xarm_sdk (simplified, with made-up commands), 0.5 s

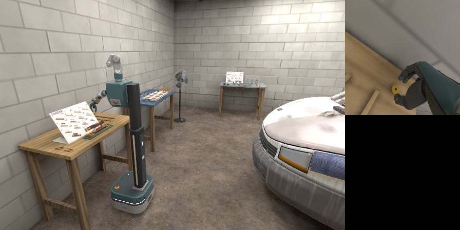R 669 -321 51, -1 1 -100, 100 -1 -1, 35, tips 15 22 124, 24 71 126, 7 72 126, -10 41 66, -21 40 59. Base. Camera -937 1467 768, 29 -90 -33, -95 -31 0
arm.set_servo_cartesian([669.1, -320.6, 51.1, -179.5, -0.7, 89.5])
arm.set_gripper_position(308)
arm.move_thumb(14.7, 22.0, 124.2)
arm.move_index(23.8, 71.3, 125.6)
arm.move_middle(6.6, 72.3, 125.7)
arm.move_ring(-9.8, 40.6, 66.4)
arm.move_little(-21.1, 39.6, 59.2)
base.move(0.0, 0.0, 0.0)

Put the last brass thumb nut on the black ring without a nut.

arm.set_servo_cartesian([668.2, -319.4, 49.6, -179.7, -0.8, 89.5])
arm.set_gripper_position(302)
arm.move_thumb(15.3, 21.4, 124.3)
arm.move_index(23.8, 71.8, 125.6)
arm.move_ring(-9.8, 40.6, 66.5)
arm.move_little(-21.6, 39.6, 58.5)
